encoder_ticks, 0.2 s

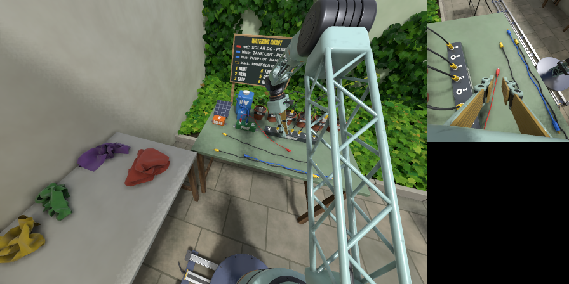R joints -10 55 78 -26 68 -39, 871 3 130, -22 -46 -86, -90 44 0, 26. Torso joints 152. Base. Camera 55 235 782, 65 22 -73, 31 -95 0
1937,2677,2940,1748,2819,1603,26,152,0,0,2048

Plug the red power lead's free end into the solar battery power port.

1931,2718,2921,1701,2863,1639,26,152,0,0,2048
